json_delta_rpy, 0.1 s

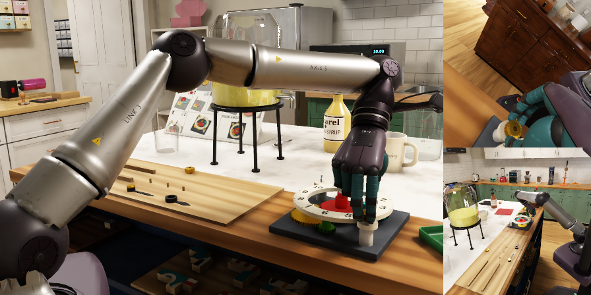R 579 33 75, 1 -1 -100, -72 -69 0, 19, tips 14 29 124, 24 63 125, 6 64 125, -10 43 56, -22 42 51. Base. Camera 187 -543 359, 24 94 -25, 97 -26 -3

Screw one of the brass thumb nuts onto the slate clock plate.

{"arm": {"grip": 0.04}}
